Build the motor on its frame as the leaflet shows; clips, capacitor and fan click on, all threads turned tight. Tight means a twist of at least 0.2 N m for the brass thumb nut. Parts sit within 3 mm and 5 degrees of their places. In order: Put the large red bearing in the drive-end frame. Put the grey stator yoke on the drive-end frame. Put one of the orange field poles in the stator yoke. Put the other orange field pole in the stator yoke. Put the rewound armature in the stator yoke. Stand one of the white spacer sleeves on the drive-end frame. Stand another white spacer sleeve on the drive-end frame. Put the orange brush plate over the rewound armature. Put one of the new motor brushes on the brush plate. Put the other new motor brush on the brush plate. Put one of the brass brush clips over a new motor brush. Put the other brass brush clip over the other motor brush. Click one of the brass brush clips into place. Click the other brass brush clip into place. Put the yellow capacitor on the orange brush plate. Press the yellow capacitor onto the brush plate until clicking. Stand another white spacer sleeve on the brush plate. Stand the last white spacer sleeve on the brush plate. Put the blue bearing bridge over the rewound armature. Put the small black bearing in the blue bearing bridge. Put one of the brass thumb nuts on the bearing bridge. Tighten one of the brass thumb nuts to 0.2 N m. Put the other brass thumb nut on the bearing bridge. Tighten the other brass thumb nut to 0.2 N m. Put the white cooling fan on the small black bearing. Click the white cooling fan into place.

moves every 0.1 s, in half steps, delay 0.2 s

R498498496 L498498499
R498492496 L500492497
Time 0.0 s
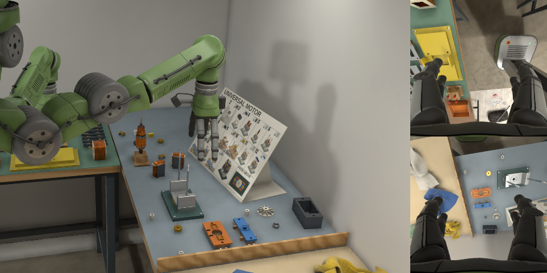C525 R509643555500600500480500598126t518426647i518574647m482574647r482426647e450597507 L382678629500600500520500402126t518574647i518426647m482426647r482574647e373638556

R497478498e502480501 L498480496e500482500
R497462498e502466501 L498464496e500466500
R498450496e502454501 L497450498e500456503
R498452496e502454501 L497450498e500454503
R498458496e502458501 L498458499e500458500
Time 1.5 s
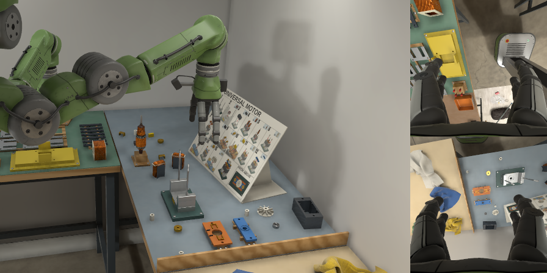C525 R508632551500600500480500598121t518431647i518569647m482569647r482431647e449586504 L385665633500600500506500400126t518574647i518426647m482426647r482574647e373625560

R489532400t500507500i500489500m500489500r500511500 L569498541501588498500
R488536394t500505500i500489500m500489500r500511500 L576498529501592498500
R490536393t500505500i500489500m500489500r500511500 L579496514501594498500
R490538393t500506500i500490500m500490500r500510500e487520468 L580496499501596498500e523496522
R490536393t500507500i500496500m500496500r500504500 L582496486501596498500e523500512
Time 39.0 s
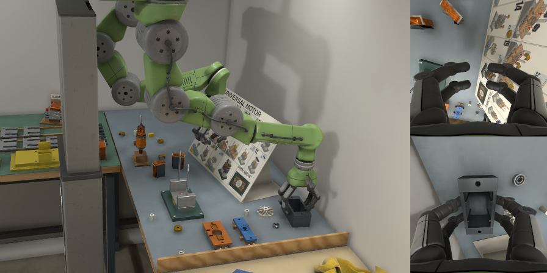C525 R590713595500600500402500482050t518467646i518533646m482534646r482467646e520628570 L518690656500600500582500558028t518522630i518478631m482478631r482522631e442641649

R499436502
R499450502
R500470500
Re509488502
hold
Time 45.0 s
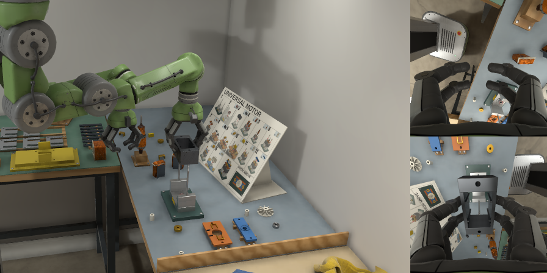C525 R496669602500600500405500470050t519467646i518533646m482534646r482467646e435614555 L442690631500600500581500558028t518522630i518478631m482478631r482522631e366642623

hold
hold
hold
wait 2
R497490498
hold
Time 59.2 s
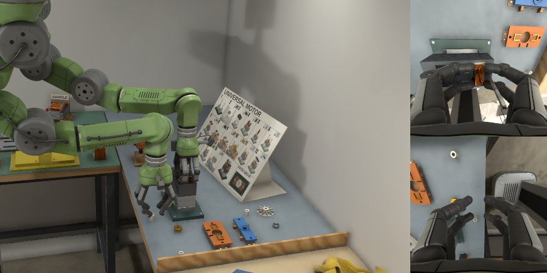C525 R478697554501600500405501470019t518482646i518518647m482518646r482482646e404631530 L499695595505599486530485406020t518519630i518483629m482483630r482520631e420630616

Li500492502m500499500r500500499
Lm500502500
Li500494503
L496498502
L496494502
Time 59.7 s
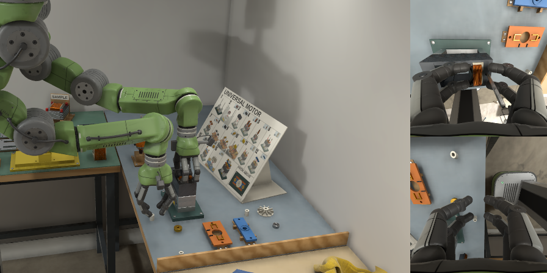C525 R478697554501600500405501470019t518482646i518518647m482518646r482482646e404631530 L499695594505599486529485406029t518522631i518477629m482477631r482522630e420630616

Li500496503
Li500498502
Li500500502
hold
L497496500i500501501
L497480500i500501500
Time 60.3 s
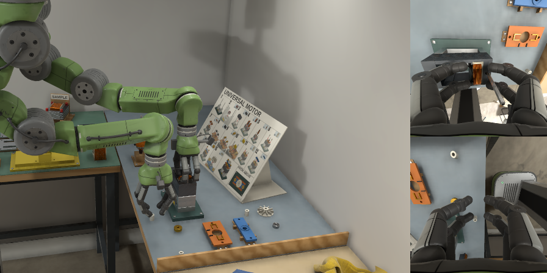C525 R478697554501600500405501470019t518482646i518518647m482518646r482482646e404630530 L499694595505599486530486406031t518522631i518475632m482478631r482522630e420630616

L497458500i500502500
L499432502i500503499
L499414502i500502498
L496402505
L489406514503496502500i500501499
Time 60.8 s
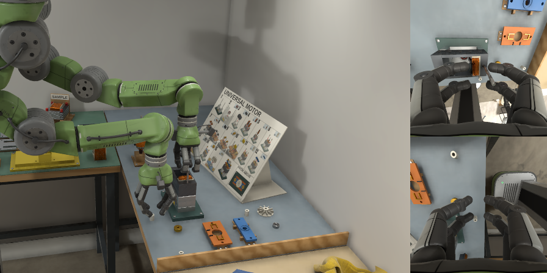C525 R478697554501600500405501470019t518482646i518518647m482518646r482482646e404630530 L499679595505599486530485406028t518522631i518478631m482478631r482522630e419626616

L477436545506490505500
L463474574510486507500
L456510590510484510500
L455530591510482510500
L456540590511482508500
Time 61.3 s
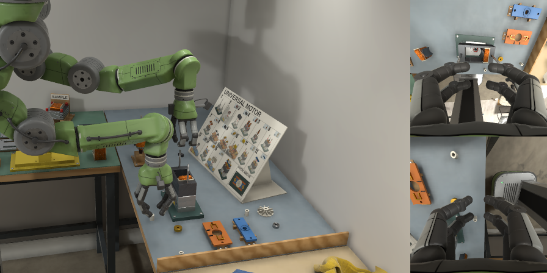C525 R478697554501600500405500470019t518482646i518518647m482518646r482482646e404631530 L492669608502600492538491408028t518522631i518478630m482478631r482522630e415622620

L457542588512484507500
L459542586512484507500
L457544585511482506500
L458546584512482504500
L459550582512484504500
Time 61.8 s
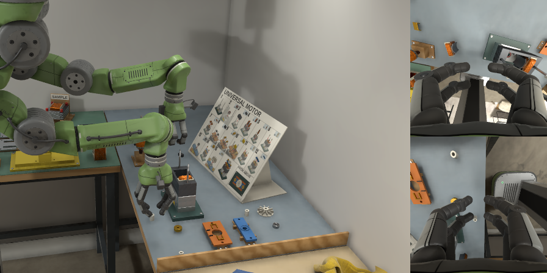C525 R478697554501600500405501470019t518482646i518518647m482518646r482482646e404630530 L481680632497600501553502415028t518522631i518478630m482478631r482522630e407627626

L461558576511486506500
L466570567509488504500
L478574543508492503500
L489570522504496501500
L495556506503498500500
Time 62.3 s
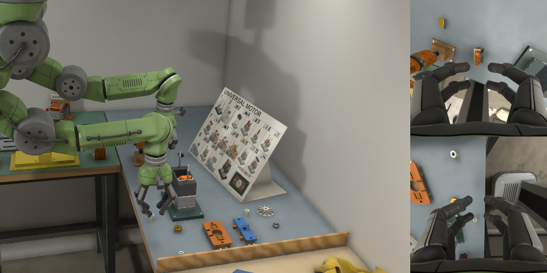C525 R477697554501600500405501470019t518482646i518518647m482518646r482482646e404631530 L473697650492599508562511423028t518522631i518478630m482478631r482522630e402634630

L497538500
L498518499
hold
hold
L498498499
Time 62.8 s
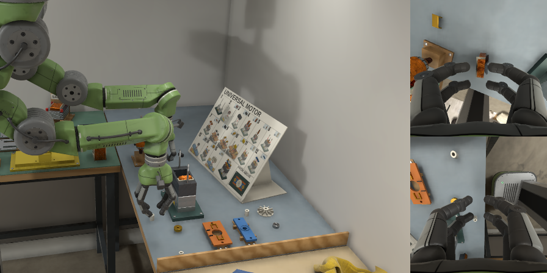C525 R478697554501600500405501470019t518482646i518518647m482518646r482482646e404631530 L472706651492599509563512423028t518522631i518478630m482478631r482522630e402637630

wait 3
L498498499
hold
hold
L498512499500502500500
L500524500500504500500
L500524500
L500518500
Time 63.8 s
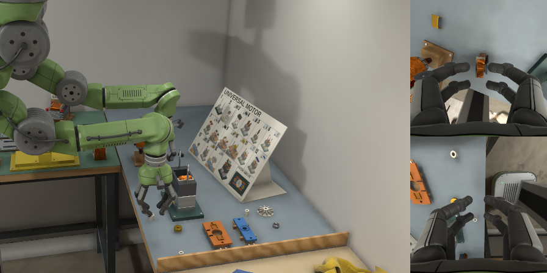C525 R477697554501600500405501470019t518482646i518518647m482518646r482482646e404631530 L472708651492599510562512423028t518522631i518478630m482478631r482522630e402638630

L498516499
L498512499
hold
hold
hold
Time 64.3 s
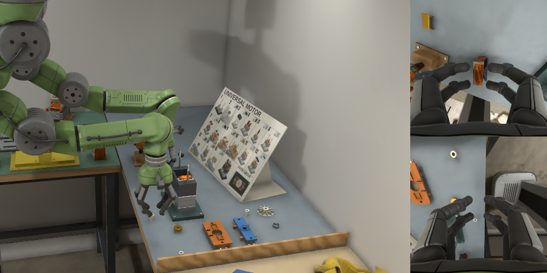C525 R478697554501600500405501470019t518482646i518518647m482518646r482482646e404631530 L473713651492599510562512422028t518522631i518478630m482478631r482522630e403639630

Lt500495500i500505500m500505500r500495500
hold
Li500505500m500505500r500495500
Lt500497500i500505500m500505500r500495500
Li500505500m500505500r500495500
Lt500497500i500505500m500505500r500495500
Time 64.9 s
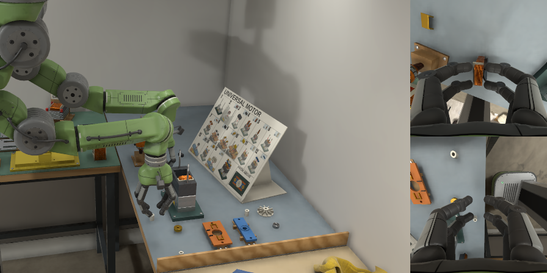C525 R478697554501600500405501470019t518482646i518518647m482518646r482482646e404631530 L473712651492599510562512422018t518517631i518483630m482483631r482517630e403639630

Lt500496500i500499500m500500499r500501500
Lt500499499i500504498m500504498r500496498
Lt500495495i500511493m500512493r500489493
L497500500t500491493i500518488m500518489r500483489
Lt500490493i500519488m500519488r500481489
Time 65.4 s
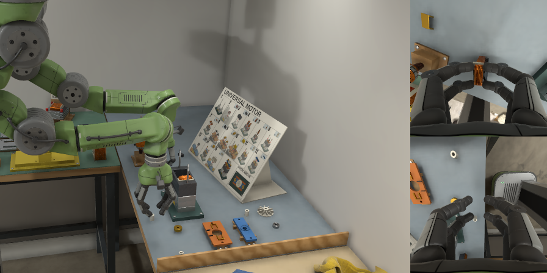C525 R478697554501600500405501470019t518482646i518518647m482518646r482482646e404631530 L473712651492599510562512422013t518515631i518485631m482485631r482514630e403639630

Lt500490494
hold
hold
L498480499
L498458499
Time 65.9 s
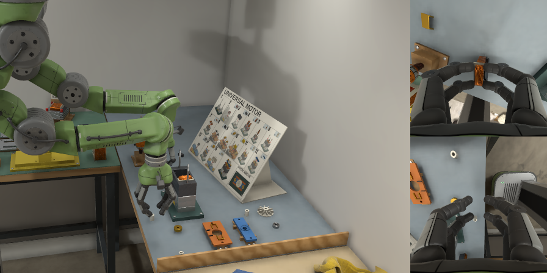C525 R478697554501600500405501470019t518482646i518518647m482518646r482482646e404631530 L473713651492599510562512422013t518515630i518486631m482486631r482515630e403639630

L503432492501502498500
L505418486500504500500
L512406474500508500500
L517404463500510500500
L523408455502510501500
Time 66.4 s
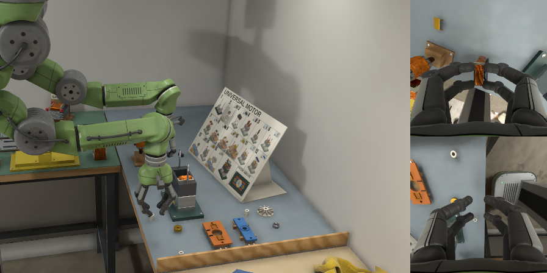C525 R477697554501600500405500470019t518482646i518518647m482518646r482482646e404630530 L474698649493599510560512421013t518515630i518486631m482486631r482515630e402634629

L526410452502512501500
L526412447500514500500
L526414445499514502500
L528416441499514502500
L531418438502514501500
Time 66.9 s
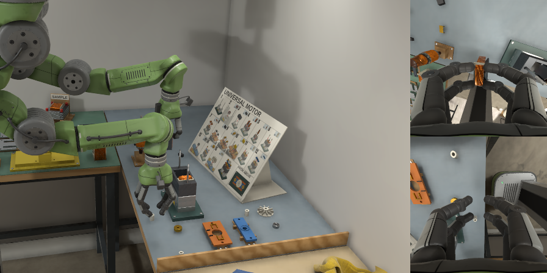C525 R478697554501600500405500470019t518482646i518518647m482518646r482482646e404631530 L480675637494599511551513415013t518515630i518486631m482486631r482515631e408623625

L533428432502516501500
L535440426500518500500
L538464421500520500500
L537490423500520500500
L525522446500514500500
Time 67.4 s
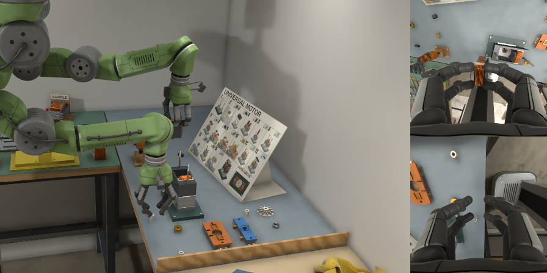C525 R478697554501600500405501470019t518482646i518518647m482518646r482482646e404630530 L489657619495599513538514408013t518515630i518486631m482486631r482515631e418610618

L512546474
L500560493
L497560500
L496560502
L496556502
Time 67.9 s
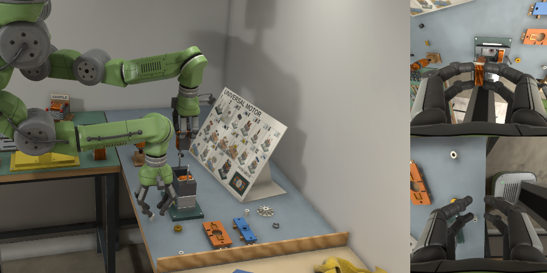C525 R478697554501600500405501470019t518482646i518518647m482518646r482482646e404630530 L494668609495599514530515406013t518515630i518486631m482486631r482515631e422616614

L496546502
L497534500
L497516500
L497504500
hold
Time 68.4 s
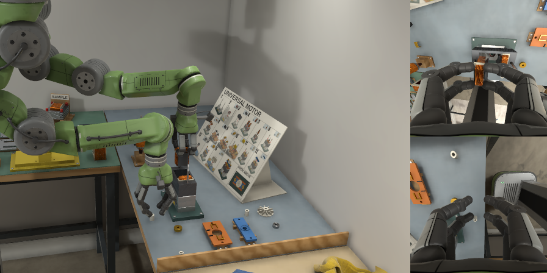C525 R478697554501600500405500470019t518482646i518518647m482518646r482482646e404631530 L494679609496599514530514406013t518515630i518486631m482486631r482515631e421622615

hold
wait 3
L498496503
hold
L497498500
hold
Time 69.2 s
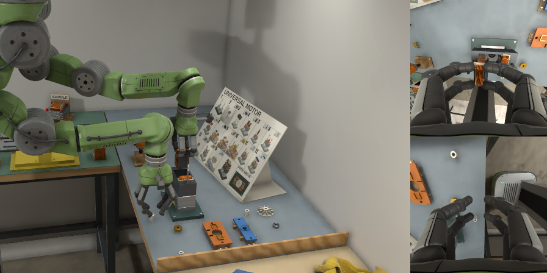C525 R478697554501600500405501470019t518482646i518518647m482518646r482482646e404630530 L494678609496599514530514406013t518515630i518486631m482486631r482515631e421622615

L497498500
L496502502
L494514505499500502500
L492520507t500491495i500519488r500481488
L495516504
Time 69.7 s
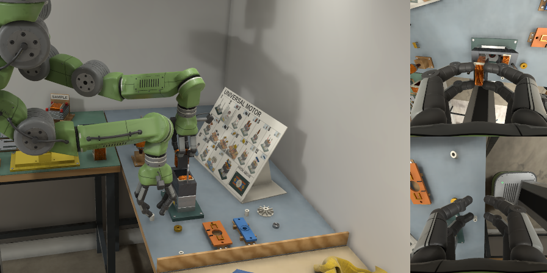C525 R478697554501600500405501470019t518482646i518518647m482518646r482482646e404630530 L494680610495599514530514406013t518515630i518486631m482486631r482515631e421623615

L496514502498500499500
L497514500
L497510500
hold
hold
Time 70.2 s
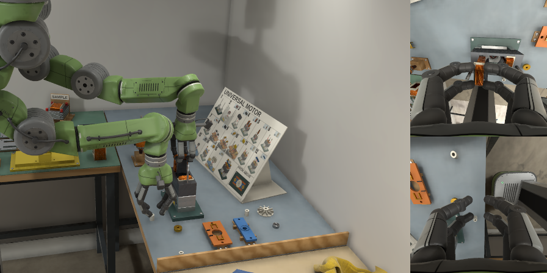C525 R478697554501600500405501470019t518482646i518518647m482518646r482482646e404630530 L493684610495599513530513406013t519515630i518486631m482486631r482515631e420625615

hold
L497518500
L497538500
L497544500
L497538500
L497528500
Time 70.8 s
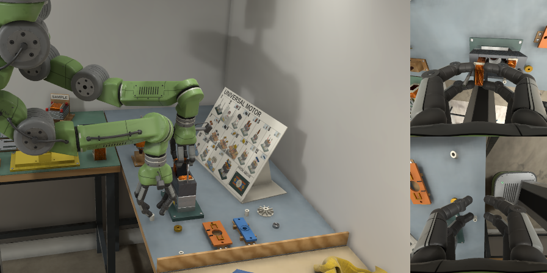C525 R478697554501600500405501470019t518482646i518518647m482518646r482482646e404631530 L493690610495599513530514406013t519515630i518486631m482486631r482515631e420627615

L497518500t500493496i500515491m500514492r500485491
L497508500t500498499i500505498m500505498r500494498
Lt500501500i500499500m500499500r500501500
Lt500502500
Lt500503500i500498499m500498499r500503500
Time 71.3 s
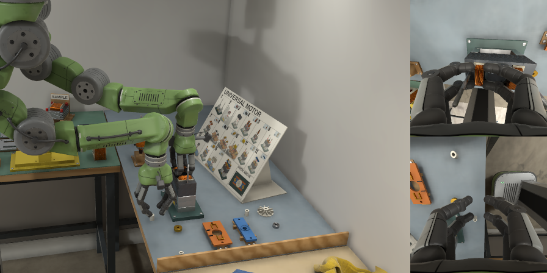C525 R477697554501600500405501470019t518482646i518518647m482518646r482482646e404630530 L494695610496599512530513406013t519515630i518486631m482485631r482515630e420629615

Lt500504501i500497500m500497500r500504501
Lt500507501i500494500m500494500r500507501
Lt500508502i500494500m500494500r500508501
Lt500508502r500508501
Lt500506502
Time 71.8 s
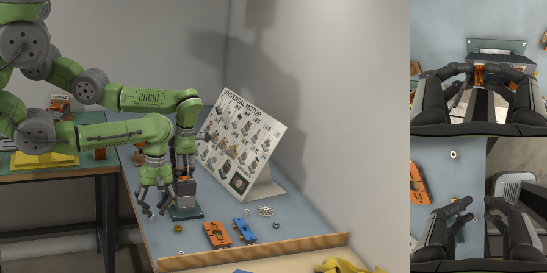C525 R478697554501600500405501470019t518482646i518518647m482518646r482482646e404631530 L494695610496599512530513406022t519519629i518481631m482481631r482518630e420629615

Lt500506502r500501500
L496498499t500505503r500499500
L496494499r500498500
L498494499
L498496499t500501502
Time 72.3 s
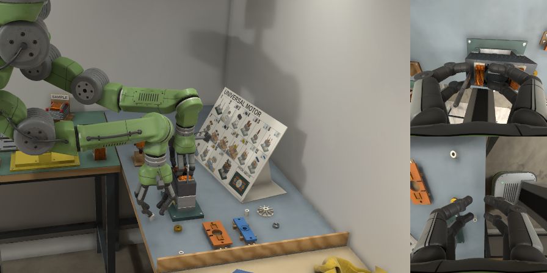C525 R478697554501600500405501470019t518482646i518518647m482518646r482482646e404631530 L493695610496599512530513406031t519525631i518478630m482478631r482523631e420629616

Lt500500501
hold
Lt500499500
L497496500
L497478500t500499499
L497454500t500498499
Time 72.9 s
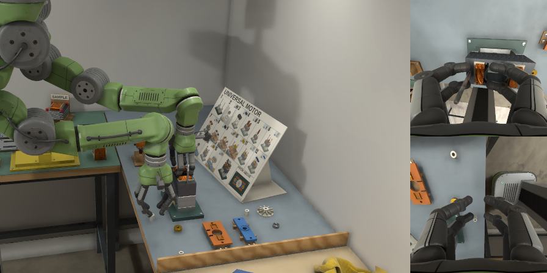C525 R478697554501600500405501470019t518482646i518518647m482518646r482482646e404631530 L493694610495599512530513406030t519524632i518478630m482478631r482522631e420629615

L497428500t500498499
L497412500
L499406502
L497414500
L499432502
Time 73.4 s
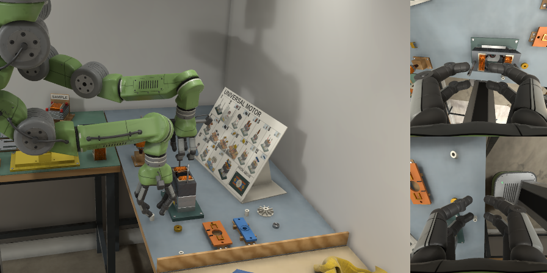C525 R478697554501600500405501470019t518482646i518518647m482518646r482482646e404630530 L493676610496599512530513406028t519522631i518478630m482478631r482522631e420622615

L497454500
L499476502
hold
hold
hold
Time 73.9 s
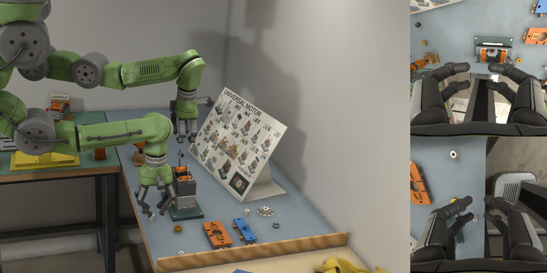C525 R478697554501600500405501470019t518482646i518518647m482518646r482482646e404631530 L494665610496599512530513406028t519522631i518478630m482478631r482522631e421616615

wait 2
Lt500506506i500494506m500494506r500506506
Lt500519513i500478515m500478515r500522515
Lt500537516i500460516m500460516r500540516
Lt500542509i500457509m500457509r500543509
Lt500531502i500470501m500470501r500530501
Lt500516498
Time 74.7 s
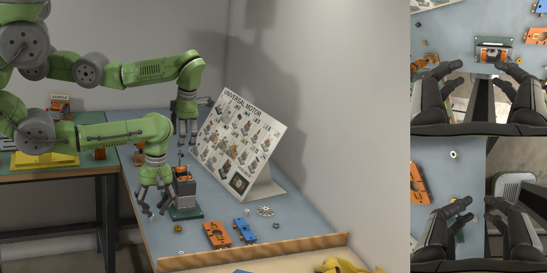C525 R478697554501600500405501470019t518482646i518518647m482518646r482482646e404631530 L494666610495599513530513406087t519551647i518448647m482448647r482552648e421616615

Li500495499
hold
L496500502t500495500i500503500m500503500r500498500
L491500508t500488500i500510500m500509500r500492500
L487500518t500487500i500512500m500512500r500488500
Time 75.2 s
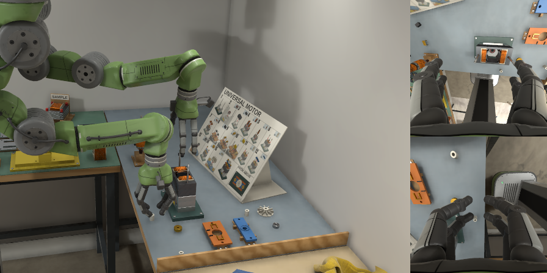C525 R478697554501600500405501470019t518482646i518518647m482518646r482482646e404630530 L493666610495599513530513406126t519573646i518427647m482427647r482573647e421616615

L483498523t500490500i500511500m500511500r500489500
L482498524498498499500t500494500i500511500m500511500r500489500
L480500527t500496500i500511500m500511500r500489500
L477502535498498499500t500496500i500511500m500511500r500489500
L474502538498498499500t500494500i500511500m500511500r500489500
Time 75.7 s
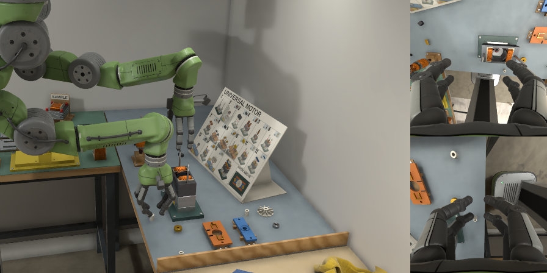C525 R478697554501600500405501470019t518482646i518518647m482518646r482482646e404630530 L489666617496599512531512406093t519557647i518447647m482447647r482553647e417617618

L473502540498496499500t500493500i500512500m500511500r500489500
L472502541497496500500t500492500i500512500m500512500r500489500
L471502543t500491500i500512500m500512500r500489500
L471502543498498499500t500491500i500512500m500512500r500488500
L471502546498498499500t500491500i500512500m500512500r500488500
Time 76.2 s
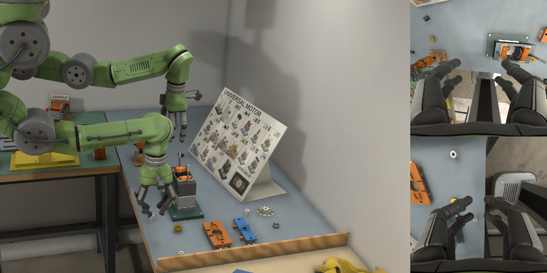C525 R478697554501600500405500470019t518482646i518518647m482518646r482482646e404631530 L483667626496599509533510406067t519546647i518463647m482463647r482539647e410620623

L471502546498496499500t500490500i500512500m500512500r500487500
L471502543t500488500i500506500m500507500r500489500
L471502543498498499500t500488500i500506500m500506500r500494500
L470502545497498500500t500488500i500504500m500504500r500496500
L470502545497496500500t500497499i500506498m500506498r500494498
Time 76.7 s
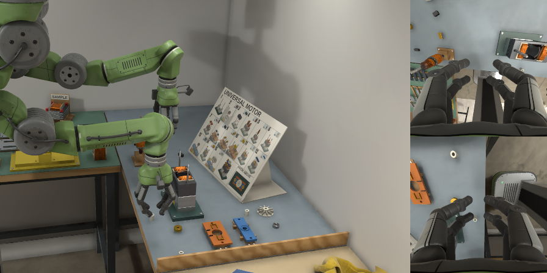C525 R478697554501600500405501470019t518482646i518518647m482518646r482482646e404631530 L476667638498600507536508407037t519529647i518477647m482477647r482522647e402621626

L471502543498496499500t500492497i500515495m500515495r500485495
L472502544t500496500i500501500m500501500r500500499
L471500546498498499500t500493499i500507498m500507498r500493498
L470500545497496500500t500502501i500493502m500493502r500507502
L471502543t500501501
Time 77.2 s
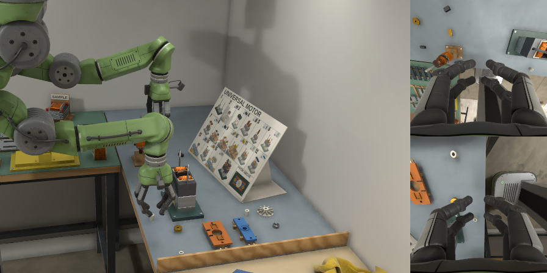C525 R478697554501600500405501470019t518482646i518518647m482518646r482482646e404631530 L468668651499600505539505408016t519518645i518486645m482487645r482513644e396622629

L471502543498498499500
L471502543498498499500i500497501m500497501r500503501
L471502543498496499500
L472502541
L474502538498498499500
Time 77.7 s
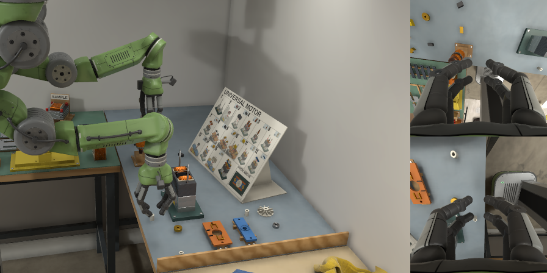C525 R478697554501600500405501470019t518482646i518518647m482518646r482482646e404631530 L461669662499600503541503409024t519520647i518480646m482480646r482519646e392623632

L478502533498498499500
L479500532
L479500529500498500500
L482500524
L487500518499498502500
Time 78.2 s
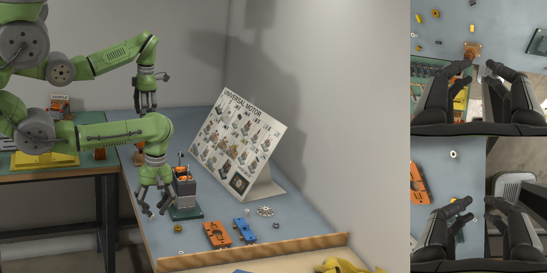C525 R478697554501600500405501470019t518482646i518518647m482518646r482482646e404631530 L455670672500600501543501410024t519520647i518480646m482480646r482520646e390623634

L489500514
L490500513
L492500507
hold
hold
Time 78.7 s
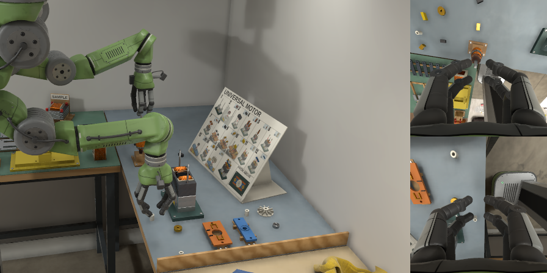C525 R478697554501600500405501470019t518482646i518518647m482518646r482482646e404631530 L453670675499600500544501410024t519520647i518480646m482480646r482520646e390622635

L498498499
L498498499498500499500
hold
L496508502
L494524508501500498500
L493538510
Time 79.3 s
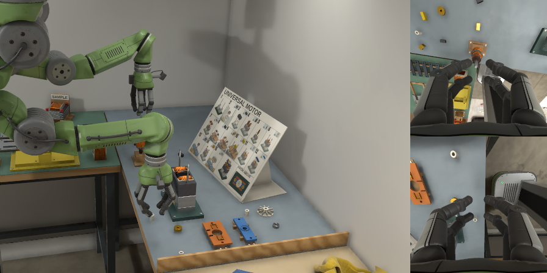C525 R477697554501600500405501470019t518482646i518518647m482518646r482482646e404631530 L453670675500600500543500410024t519520647i518480646m482480646r482520646e389623635

L495548504
L497552500
L498556499
L498550499
L498542499
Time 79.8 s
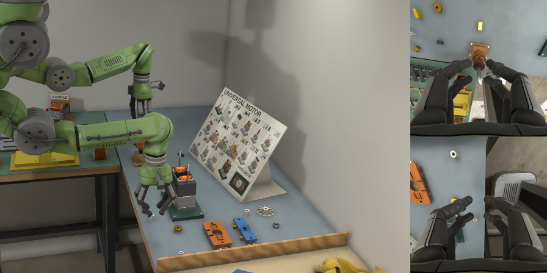C525 R477697554501600500405501470019t518482646i518518647m482518646r482482646e404631530 L453683677500600500543500410024t519520647i518480646m482480646r482520646e388629634

L498532499
L498522499
L497512500
hold
hold
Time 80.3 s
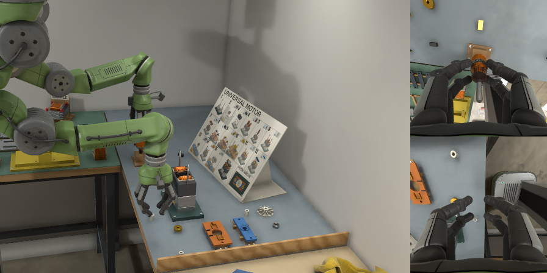C525 R477697554501600500405501470019t518482646i518518647m482518646r482482646e404631530 L452691677500600500544500410024t519520647i518480646m482480646r482520646e388632634

hold
Lt500495500i500505500m500505500r500495500
hold
Lt500495500i500505500m500505500r500495500
Lt500495500i500505500m500505500r500495500
Lt500495500i500505500m500505500r500495500
